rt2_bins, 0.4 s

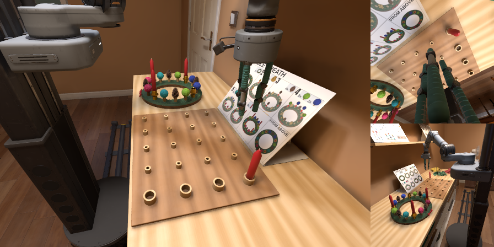R 589 -277 217, 8 0 -100, 14 -99 1, 38. Base. Camera 309 -669 457, 20 80 -56, 97 -23 3

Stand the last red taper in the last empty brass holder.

0 129 60 112 127 133 126 178 128 128 128
